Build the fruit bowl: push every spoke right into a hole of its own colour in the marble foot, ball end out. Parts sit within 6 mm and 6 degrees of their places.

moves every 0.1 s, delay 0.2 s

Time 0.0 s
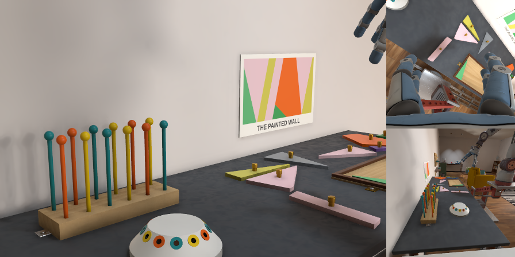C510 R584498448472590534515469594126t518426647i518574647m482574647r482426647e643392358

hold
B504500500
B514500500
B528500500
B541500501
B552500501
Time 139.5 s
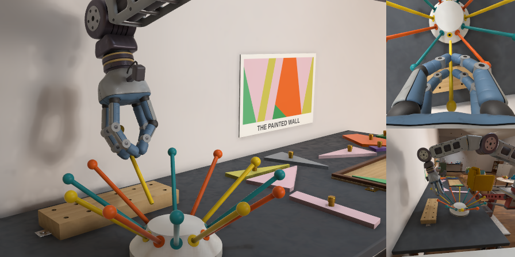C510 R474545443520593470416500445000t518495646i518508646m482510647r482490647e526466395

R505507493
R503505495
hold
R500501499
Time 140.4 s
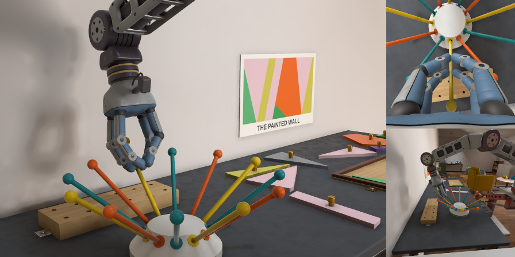C510 R477549440521593469416500445000t518495646i518508646m482510647r482490647e526462394

R501501499
R502503497
R503505496
R505506493
R506508491
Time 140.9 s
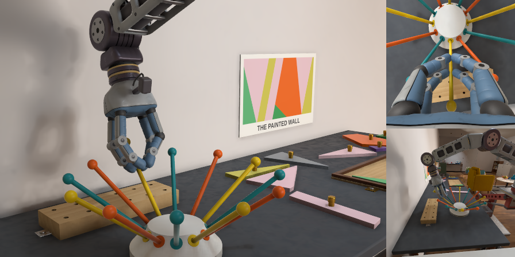C510 R477550439521593469416500445000t518495646i518508646m482510647r482490647e527461394

R505508491
R504507494
R503504496
R502503497
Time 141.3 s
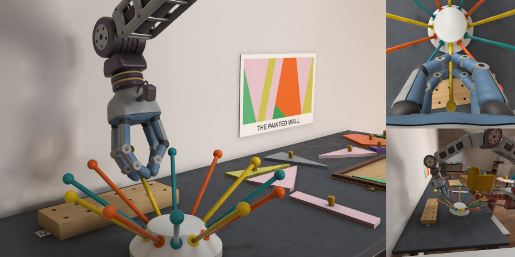C510 R479553436521593469416500445000t518495646i518508646m482510647r482490647e527458393

hold
hold
hold
hold
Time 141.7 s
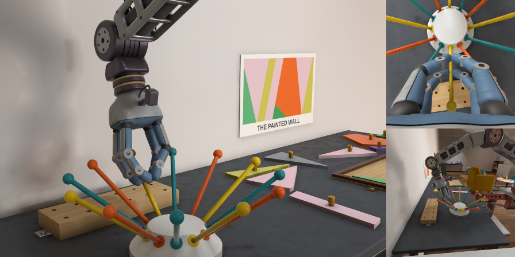C510 R480554435521593469416500445000t518495646i518508646m482510647r482490647e527457392

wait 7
Rt500502499
hold
hold
hold
Rt500499499i500499499m500496498r500504498
Rt500493500i500504500m500501499r500499499
Rt500489500i500509500m500505499r500494499
Rt500490501i500509501m500506500r500493500
Rm500506500r500494500
Rm500503500
R501493499i500501500m500501500r500499500
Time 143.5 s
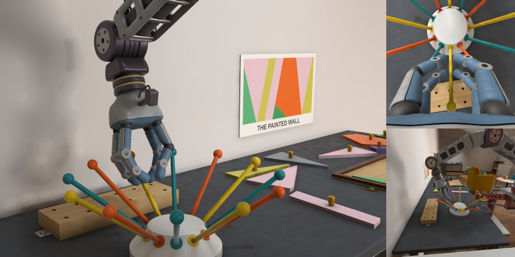C510 R480554435521593469416500445015t518484646i518515646m482515646r482485646e527457392

R502483498
R504470495
R507460493
R511452488499500500500
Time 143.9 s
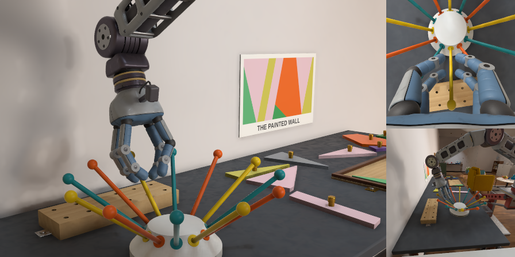C510 R481550434521593469416500445018t518483647i518517647m482517646r482483646e529452391

R515450486t500499500i500501500m500501500r500499500
R516456485t500496500i500504500m500505500r500496500
R515464486t500492500i500508500m500508500r500492500
R511474489t500490500i500510500m500511500r500489500
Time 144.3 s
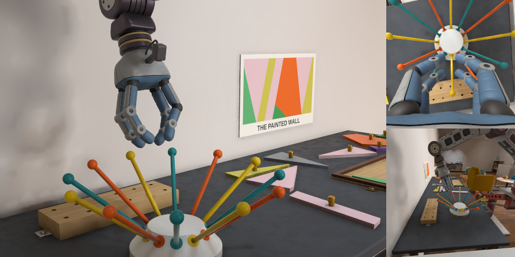C510 R485531429520593468416500445019t518482647i518517647m482517646r482483647e535437385

R508482493t500490500i500511500m500511500r500489500
R504491497
hold
hold
